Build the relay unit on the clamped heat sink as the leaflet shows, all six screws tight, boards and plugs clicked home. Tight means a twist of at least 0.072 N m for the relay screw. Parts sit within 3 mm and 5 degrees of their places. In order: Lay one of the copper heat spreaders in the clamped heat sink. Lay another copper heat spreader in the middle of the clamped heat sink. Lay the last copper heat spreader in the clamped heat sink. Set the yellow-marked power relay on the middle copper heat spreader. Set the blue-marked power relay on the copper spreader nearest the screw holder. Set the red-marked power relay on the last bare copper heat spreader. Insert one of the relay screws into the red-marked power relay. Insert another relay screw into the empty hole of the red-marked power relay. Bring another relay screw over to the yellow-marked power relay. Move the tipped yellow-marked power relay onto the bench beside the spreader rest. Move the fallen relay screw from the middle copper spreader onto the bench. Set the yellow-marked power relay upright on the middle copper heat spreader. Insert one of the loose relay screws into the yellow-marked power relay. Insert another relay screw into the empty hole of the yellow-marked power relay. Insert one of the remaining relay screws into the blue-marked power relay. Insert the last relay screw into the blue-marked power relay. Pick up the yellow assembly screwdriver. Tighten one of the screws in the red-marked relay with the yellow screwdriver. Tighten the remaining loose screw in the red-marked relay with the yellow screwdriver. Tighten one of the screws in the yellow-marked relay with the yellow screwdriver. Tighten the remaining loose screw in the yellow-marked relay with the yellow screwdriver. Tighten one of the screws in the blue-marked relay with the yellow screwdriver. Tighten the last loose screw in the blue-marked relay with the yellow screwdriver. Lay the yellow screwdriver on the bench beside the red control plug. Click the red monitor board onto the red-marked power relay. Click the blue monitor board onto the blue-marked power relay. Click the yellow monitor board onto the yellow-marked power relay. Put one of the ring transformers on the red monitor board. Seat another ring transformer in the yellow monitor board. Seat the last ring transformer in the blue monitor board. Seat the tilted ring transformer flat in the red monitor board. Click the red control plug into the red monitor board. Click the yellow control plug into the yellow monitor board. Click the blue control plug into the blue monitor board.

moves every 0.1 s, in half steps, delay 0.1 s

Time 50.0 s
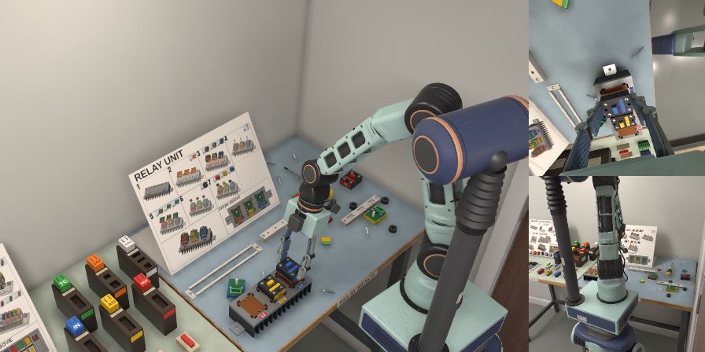C540 R529820537482597482570500429057e589685518

hold
hold
hold
R500508500
R500518500
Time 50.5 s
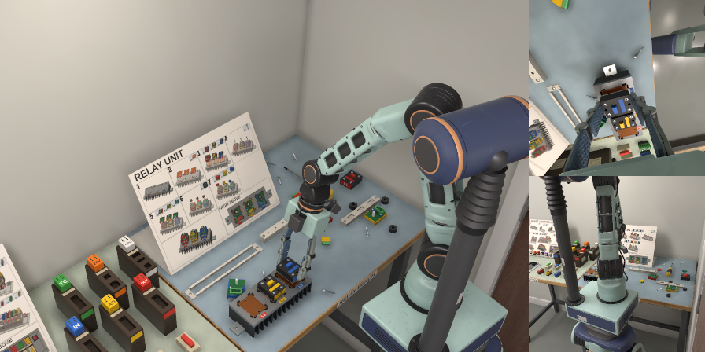C540 R529820537482597483570500429057e589685518

R500522500
R500520500
R502512500
R500504500
R500504500500502500500
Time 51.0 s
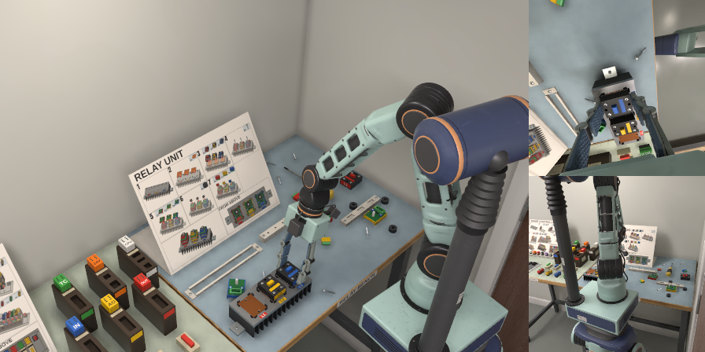C540 R530824537482597482570500429057e585686520

hold
R500504500500500500500
R500504500500500500512
hold
hold
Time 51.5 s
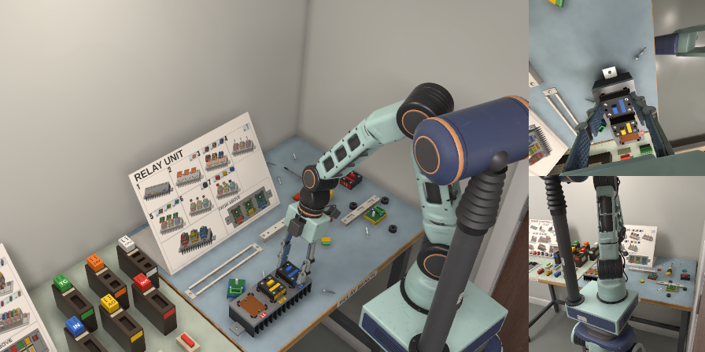C540 R530824537482597482570500428060e585686520

hold
hold
hold
R498474500
R501450504500498500500
R515450529500486502500
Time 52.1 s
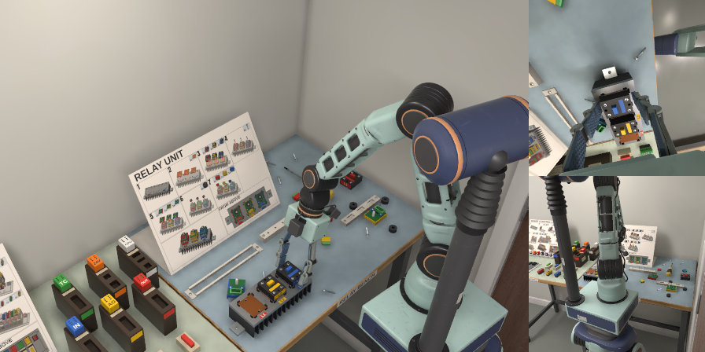C540 R529823537482597482570500428069e587686519

R529466561497474504500
R536486586493464503500
R544502598493458503500
R546510601493458503500
R547510603493456503500
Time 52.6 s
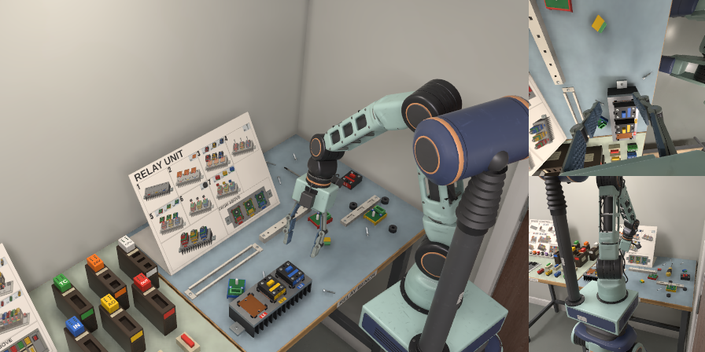C540 R537815554485595475586500448069e588686525

R546512601495456503500
R545512603496456501500
R546510601494458501500e466544573
R548512601494456501500
R546512599494456499500
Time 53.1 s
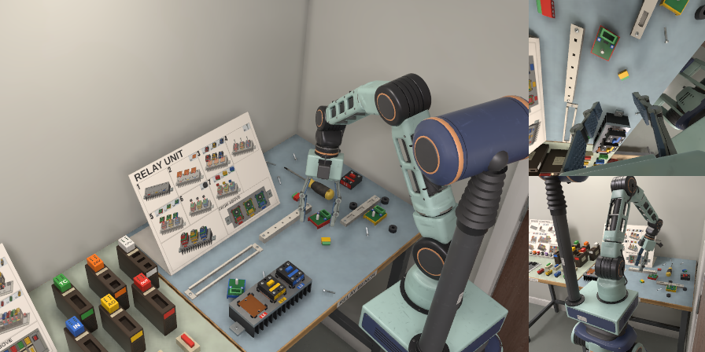C540 R549818582495593464599500486069e578696545

R546510601494456499500
R544510600494458499500
R546512601496458499500
R548512601496458499500
R545510603494456497500
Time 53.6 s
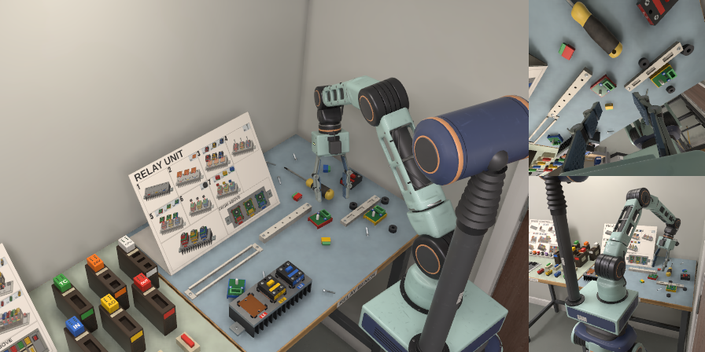C540 R561820609511591459596500527069e575713566

R544510600494456497500
R545512603496456497500
R546514601497458495500
R541518594497462495500
R527526568498472498500
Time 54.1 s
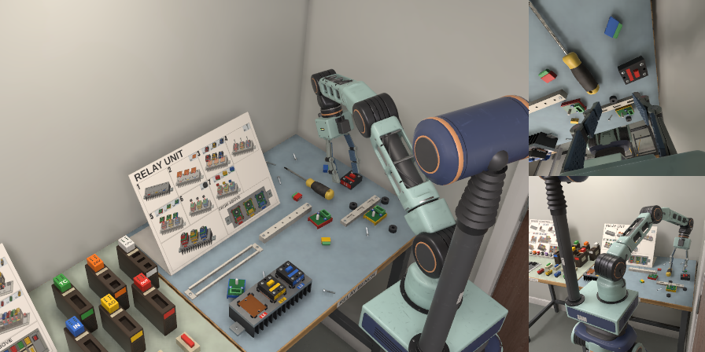C540 R574823637530588462578501563069e576736583

R517530540500482498500
R507520518
hold
hold
hold
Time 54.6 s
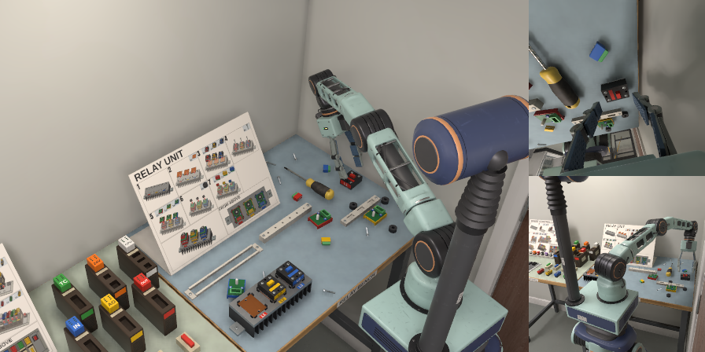C540 R578829647537586466568500574069e577750589

hold
hold
R499520504500498500500
R497540506
R499546506
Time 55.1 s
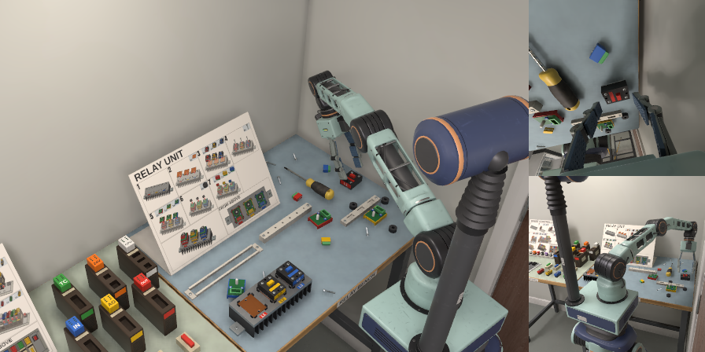C540 R578831647537587466567500574069e577751589

R499532504
R500518500
hold
hold
hold
R500500500500500500479
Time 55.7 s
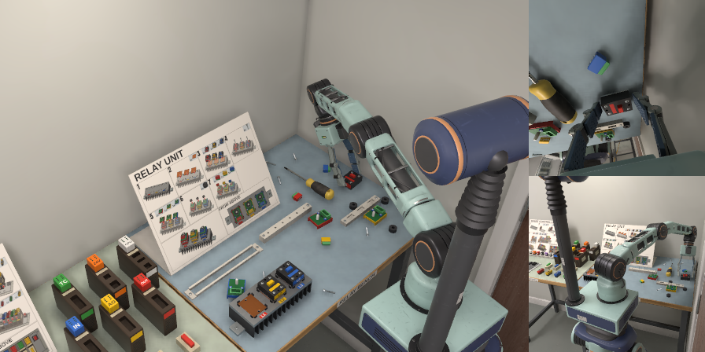C540 R578837648537587466567500574069e577756590

hold
hold
hold
hold
hold
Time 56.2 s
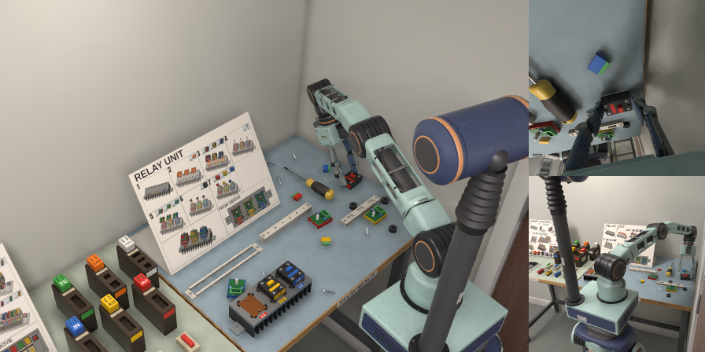C540 R578837648537587466567500574057e577756590

hold
hold
R494476499
R485450495500498500500
R468432477502492500500
R453434456500486500500
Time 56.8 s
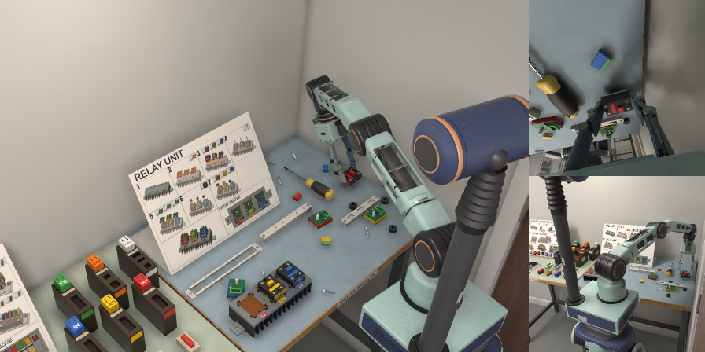C540 R576832648537587467567500575057e576753589

R445446434500478500500
R449466419498474498500
R449478407498472500500
R449486405498470500500
R449488405498470500500
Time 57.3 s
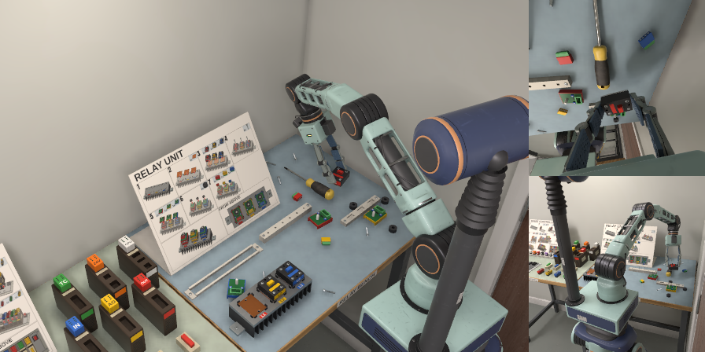C540 R563820629543587475550500587057e567727573

R451488405498472500500
R451488405498472500500
R451488405500472500500
R451488407500472500500e485462430
R449488407498472500500
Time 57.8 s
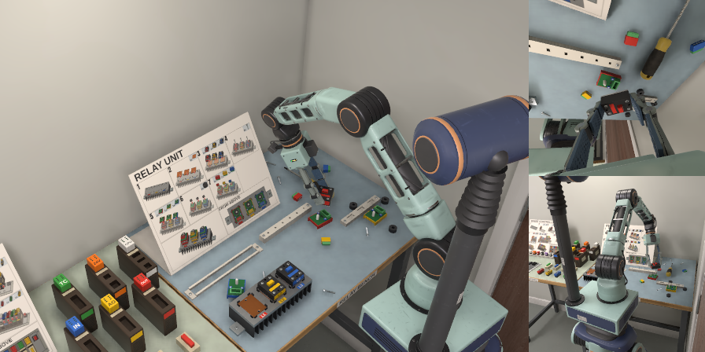C540 R550817603548587489524499597057e562710553

R449488407498470500500
R451488407498470500500
R449488405498472500500
R449490405498472500500
R451490407498472500500
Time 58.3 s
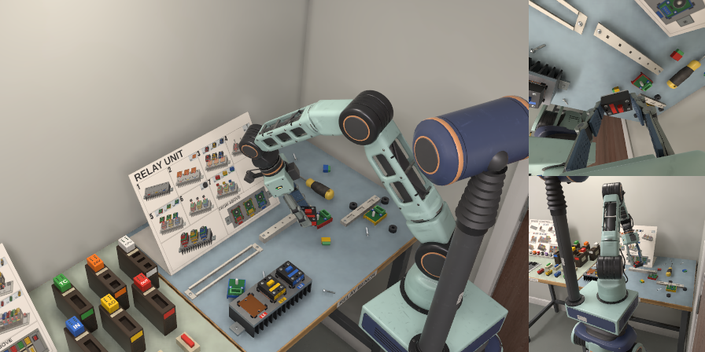C540 R537814577550587503495500600057e560702536

R449488405500470500500
R449488405500470500500
R449490407498472500500
R449490407498472500500
R451490407500470500500
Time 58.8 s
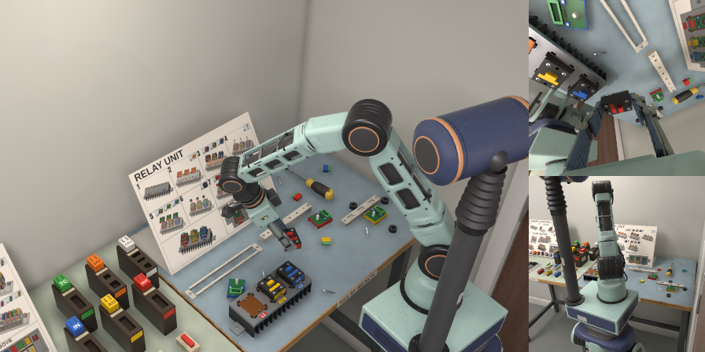C540 R523811551547587516468500595057e559700523

R450490403500470500500
R451490405498472500500
R449492405498470500500
R451498407500470500500
R454518414500474500500
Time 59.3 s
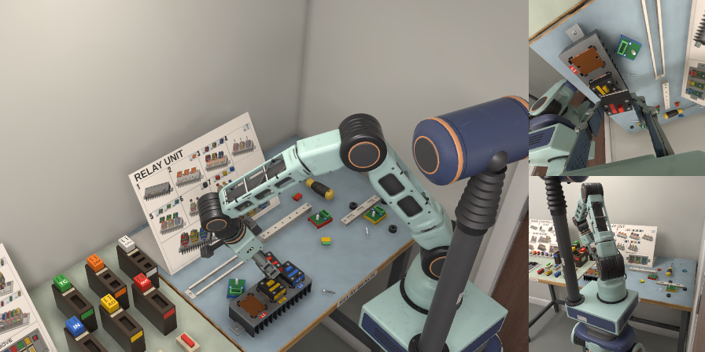C540 R510809526541586529443500582057e555701512

R461540429500478500500
R478552457498486500500
R491548482498494502500
R498528498
hold
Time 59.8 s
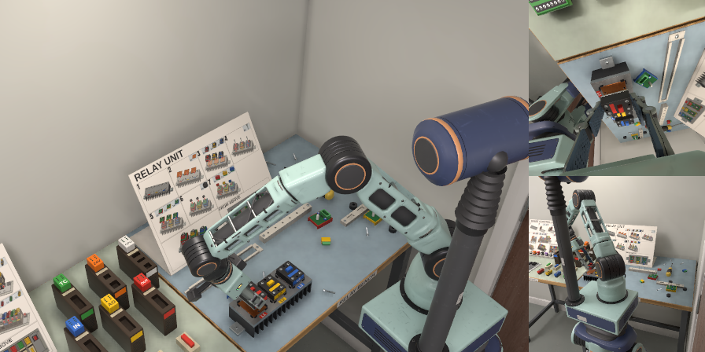C540 R502818510536586535430500571057e546709505

hold
hold
hold
R500508498
R500518498
R500522498
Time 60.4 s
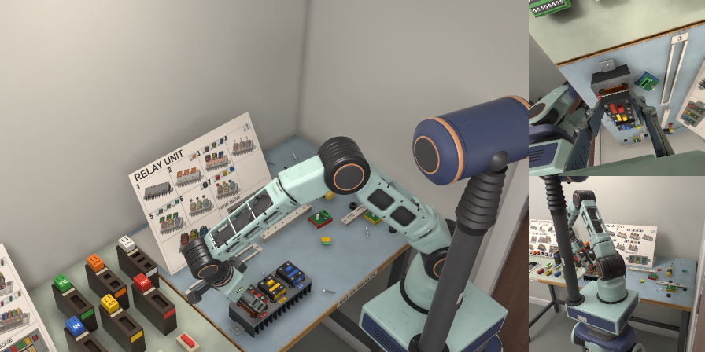C540 R502821510536587535430500571057e546709505

R498518500
R498510500
R500504500
hold
hold
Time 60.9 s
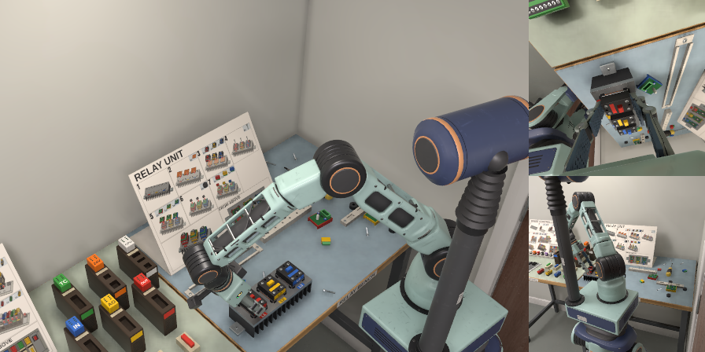C540 R502824509536587535430500571057e544711504

R500502500500500500513
hold
hold
hold
hold
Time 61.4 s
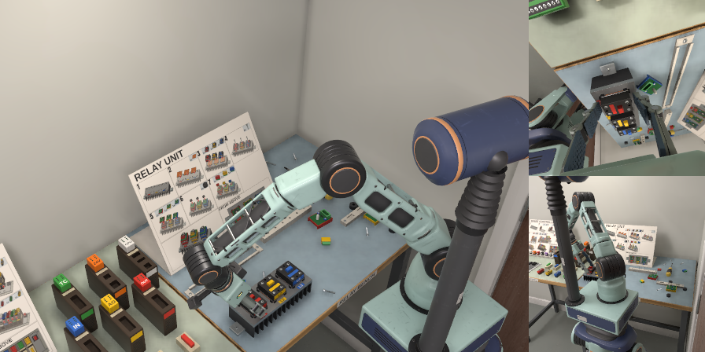C540 R502824509536587535430500571070e544711504

hold
R500488500
R500470500
R500458500
R500456500
R500468500
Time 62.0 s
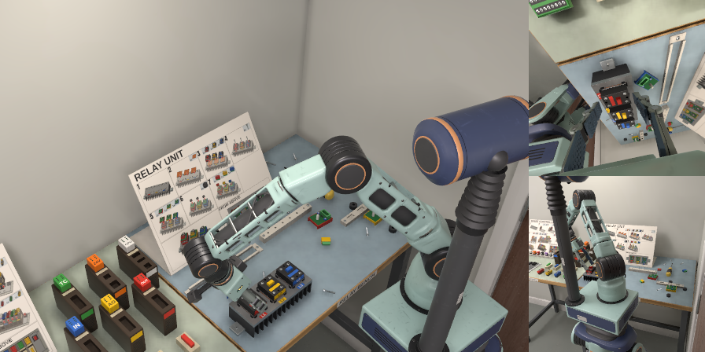C540 R502817510535587535430500571070e547709505

R500486500
hold
R500500500
hold
R502492511500504500460
R505480527498512502460
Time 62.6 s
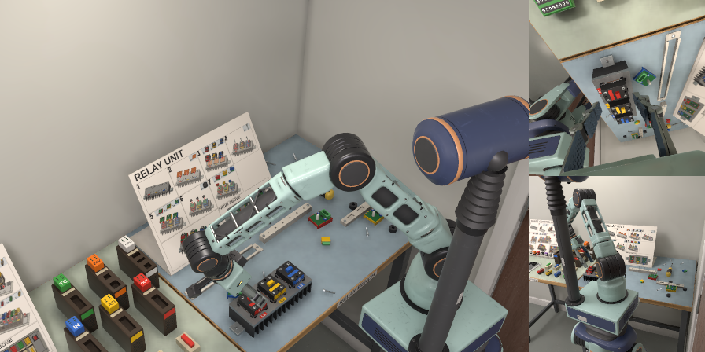C540 R502814509536587535430500571070e548707505

R508472553495524505460
R513474580495536507460
R516480595494542509471
R517484601494546509500
R517486603496546509500
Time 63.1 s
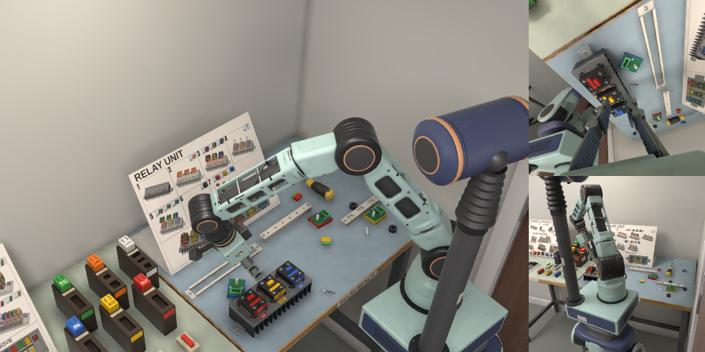C540 R504809526538590522450500586022e553703514

R515486603498546512500
R515486601498546512500
R517486601498546510500
R517486601500546510500
R516486605502546511500
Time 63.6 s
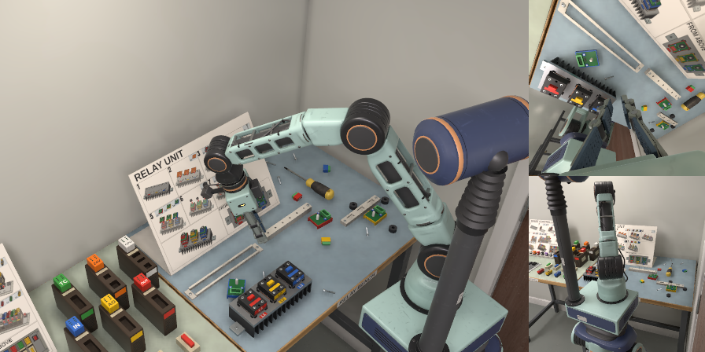C540 R508805553535594502491501600021e559701527

R517486603502544511500
R516488605504546511500
R517488603504546511500
R517486603506548511500
R516486605506548511500
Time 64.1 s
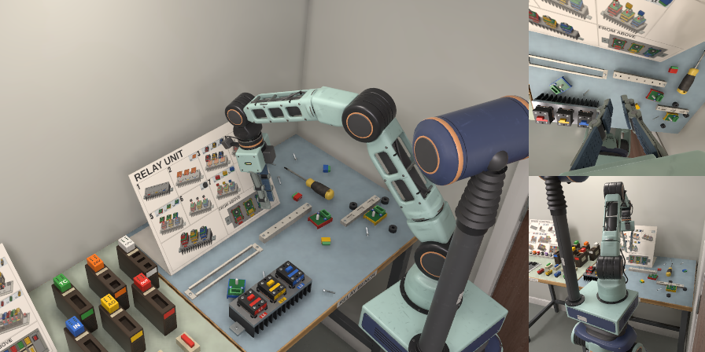C540 R513801581523597491534500594021e563703540

R515488601506544509500
R515486603508546510500
R516486605511546508500e501524537
R518486605511546508500e499528538
R515488603509546508500e500532543
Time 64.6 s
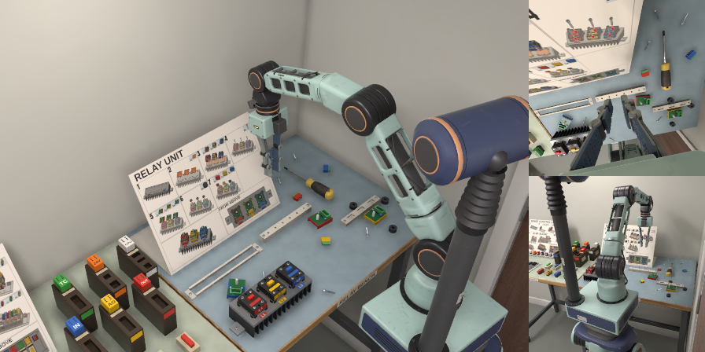C540 R517797610510599490572500570021e564708551

R516490605511546506500e501536549
R515494603511546504500
R514514596511544504500
R514542584509538504500
R510572563507528503500
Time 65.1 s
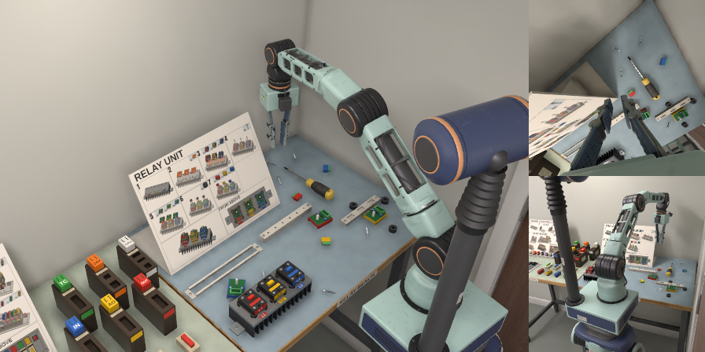C540 R521796637502600496594500533021e564720565

R503592535506514501500
R502600513
R500602502502500500500
R500588500
R500568500502500500500
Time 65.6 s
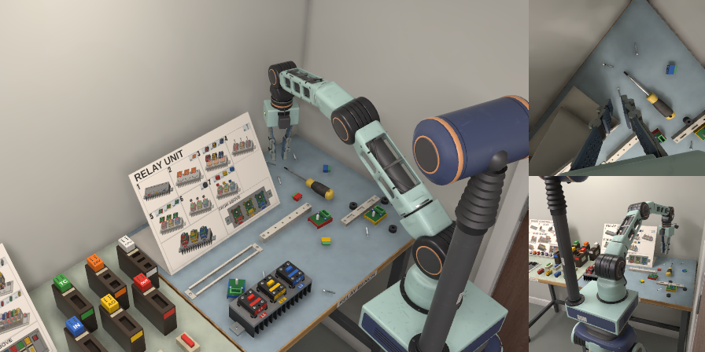C540 R522820647500600499598500520021e562731572

R500542498
R498516498
hold
hold
hold
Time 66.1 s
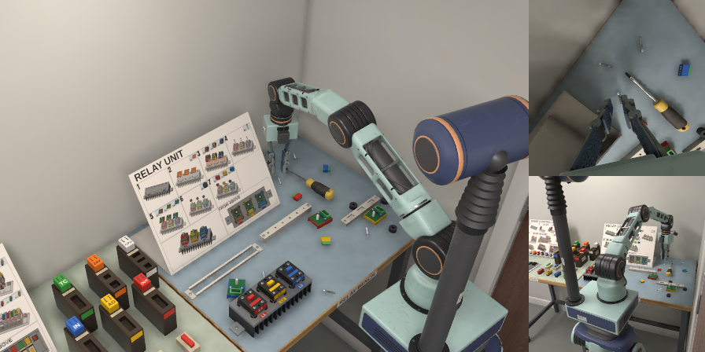C540 R522830646500600500598500520021e561734572

hold
R504516503
R509532504500502500500
R509542504
R504538501
R502532500
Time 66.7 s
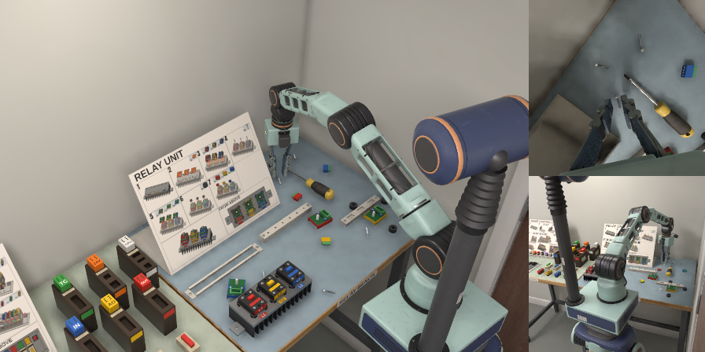C540 R523835647500600500598500519021e561736574

R500522500
R500512500
R500510500
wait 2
R500508500500500500490
R502508500500500500490
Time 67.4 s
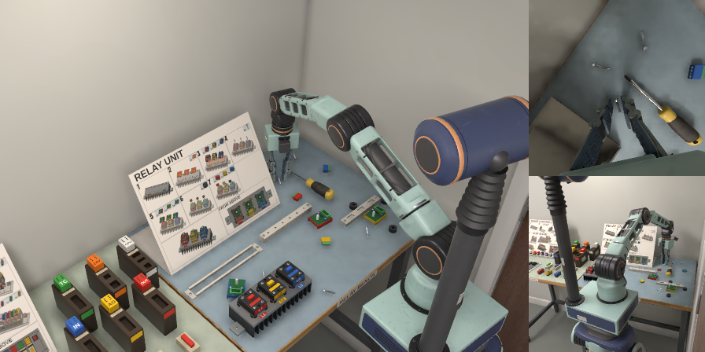C540 R523839647500600500598500519021e560738574

R502508500500500500490
R500506498500500500492
hold
hold
hold
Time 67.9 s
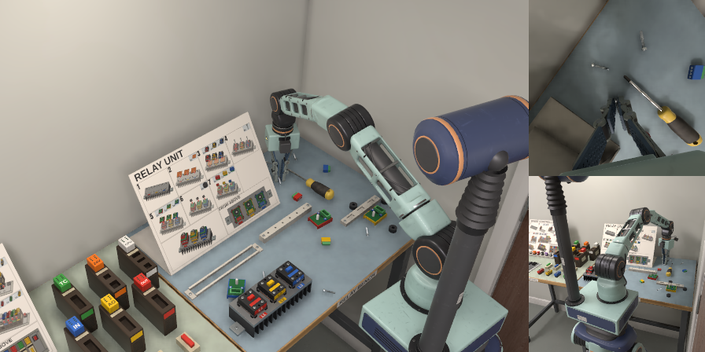C540 R524839647500600500598500519008e560737574

R498506498500500500497
hold
hold
R498478498
R499450494498502500500
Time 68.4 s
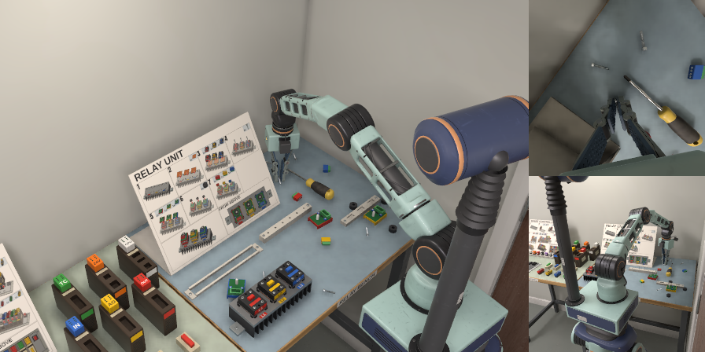C540 R524839647500600500598500519008e560737574

R502420480500506500500
R502414458500510500500
R502432427500516500500
R504464405500520500500
R506488393498524500500
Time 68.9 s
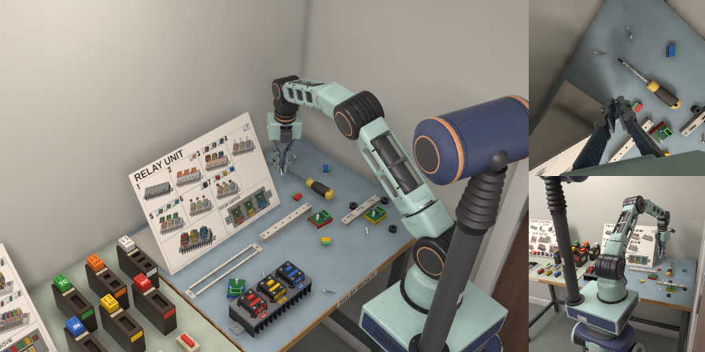C540 R524822635499600501600501510008e562721565

R507500389498524500500
R506508387498524500500
R505508389498526498500
R507508391498526498500e501462431
R505510391498524500500
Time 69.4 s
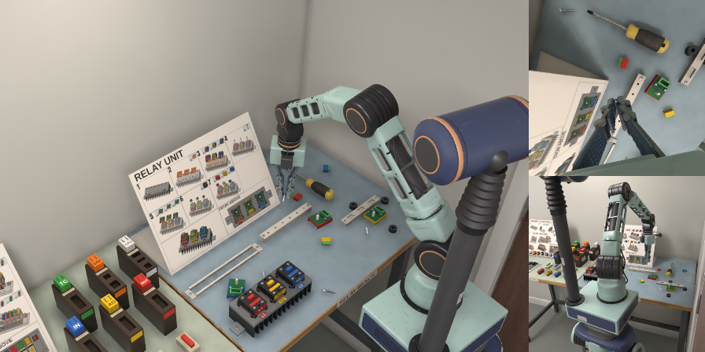C540 R526822605499600501599501486008e564704545

R505512389498524500500
R507516391498524498500
R505534401498522498500
R503554419498518500500
R503560452498510500500
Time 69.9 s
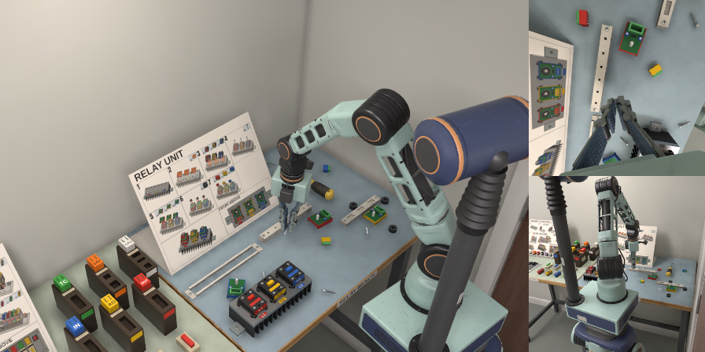C540 R528828577500600501594500466008e566696529

R502554480
R499540496
R500530500
hold
R500504500
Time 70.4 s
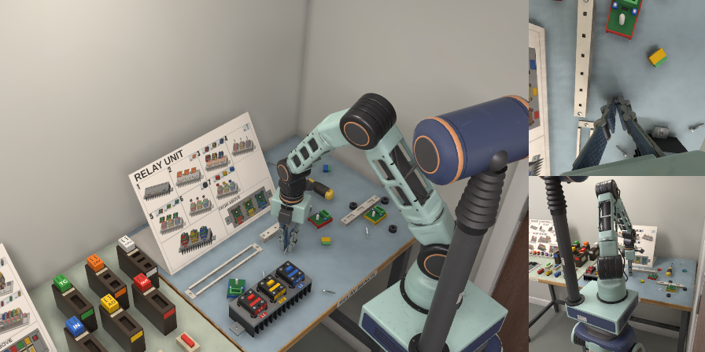C540 R528840573500600500593500463008e560700530

hold
hold
R500504500500500500514
hold
hold
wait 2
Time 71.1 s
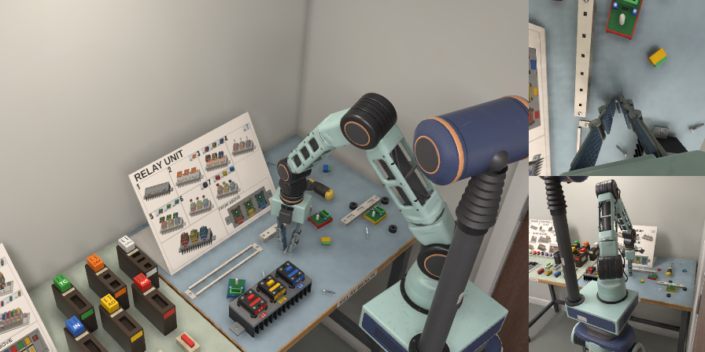C540 R528839573500600500593500463020e561700530

hold
hold
hold
R500480500500496500500
R502460502500486500500
R503458507500464500500
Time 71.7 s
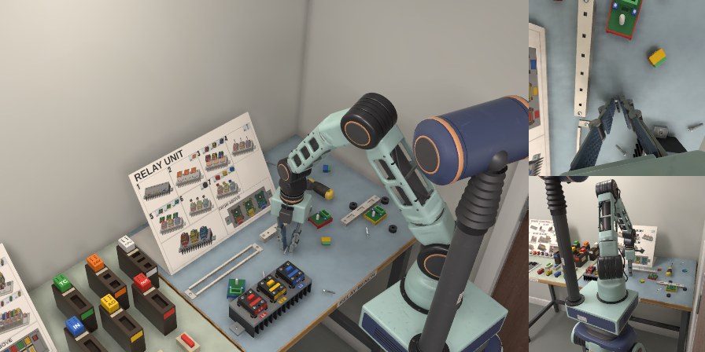C540 R528838573500600500593500464021e562700530

R504472511500442500500
R504486513500430500500
R504492511500428500500
R504494511500430498500
R504494513500428500500
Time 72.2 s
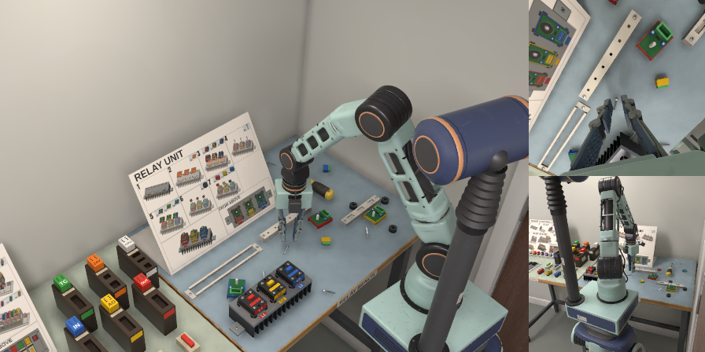C540 R529831575500600500599500515022e568696532

R504496511500428500500
R506496511500428500500
R504494511500430500500
R504494513502428502500
R504494511504428509500
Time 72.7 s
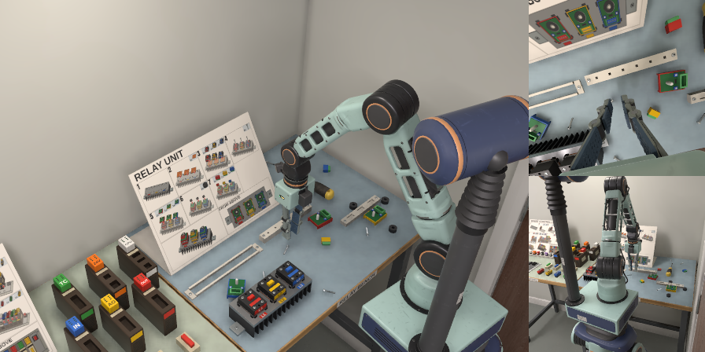C540 R530830578500600500568500573022e573695537

R504494511507430516500
R504494511508432522500
R502496511505434525500
R504496509502436531500
R502494509498438532500
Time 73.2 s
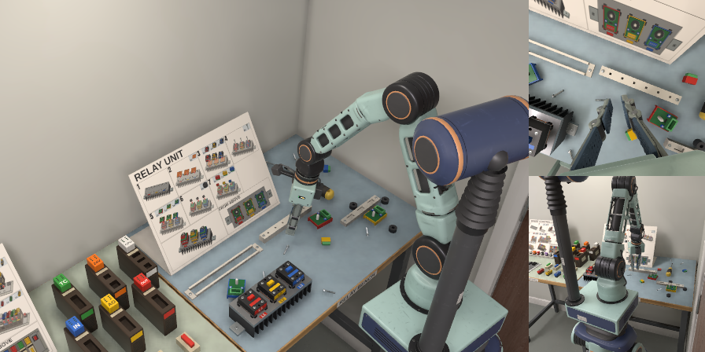C540 R531828581484599501509500600022e585693543

R502494509494438533500e580522571
R500494510491438535500e578536580
R502494509487436536500e577550588
R504494509483436533500
R504496509478436530500
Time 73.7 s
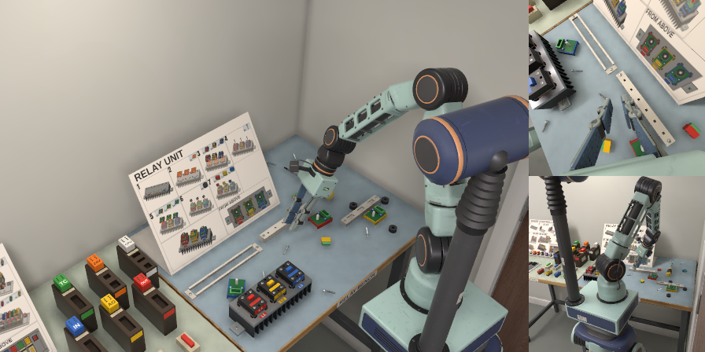C540 R532827583460589478453500588022e605699562

R503496507475438526500
R504498503473438523500
R504504499474444519500
R500518490479458512500
R495528483489476506500
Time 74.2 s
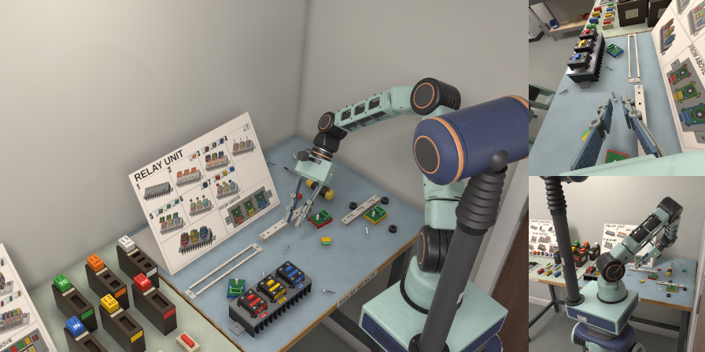C540 R533825585465569436412500548022e610724584

R495520485495488503500
R499508494
R500502500
hold
hold
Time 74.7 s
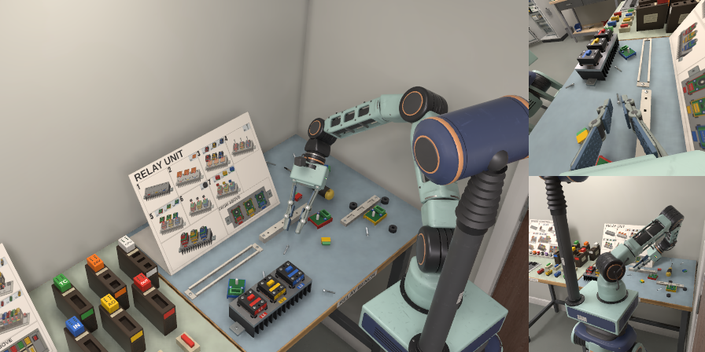C540 R532830583471564429407500537022e606732589

R494514487500504498500
R490530476500506498500
R489536471
R488536475
R492530480
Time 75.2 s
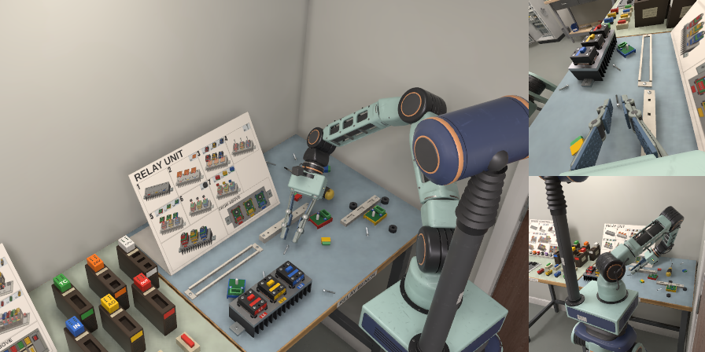C540 R530836578470564430408500539022e606733589

R494522487
R499512494
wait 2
R500504500
R500500502
R502502502
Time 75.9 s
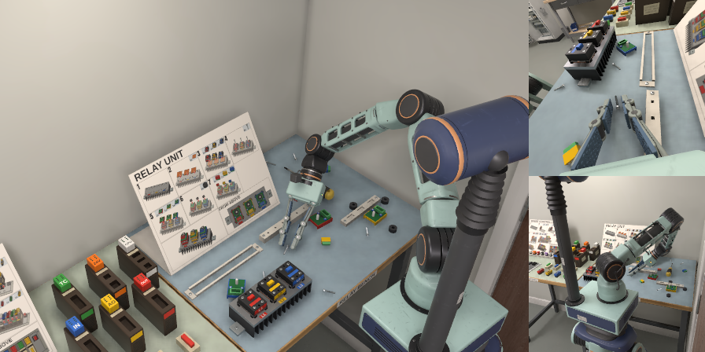C540 R529839576470564429408500539022e605735590

R502504502
R502506502
R502506502500502498500
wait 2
R502506502502500498490
R502506502502500498490
R502506502502500498490
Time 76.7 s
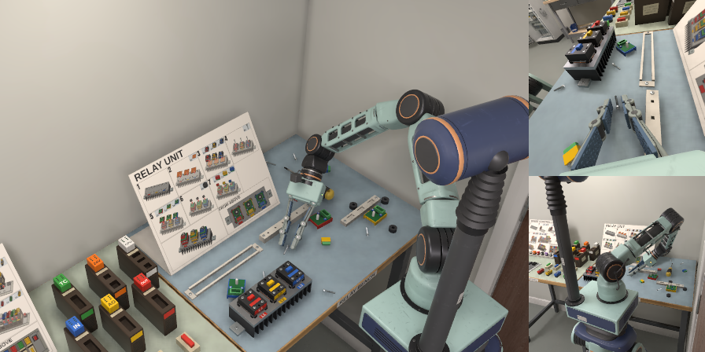C540 R529839576470564430408500540022e605735590

R504506503500500498490
R504504501
hold
hold
R502504500500500500497
